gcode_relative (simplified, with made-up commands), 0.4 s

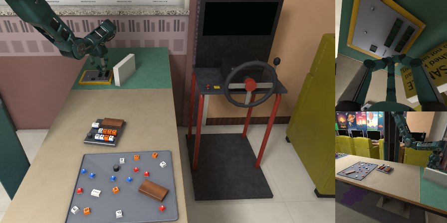R 432 268 871, 2 1 -100, 79 -61 1, 4, tips 0 -5 151, 11 7 152, -12 7 152. Base. Camera -61 -949 1495, 50 64 -58, 79 -62 1

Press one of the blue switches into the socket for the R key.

G91 G1 X17.0 Y11.7 Z-15.4 A-0.6 B0.9 C0.2 S0.0
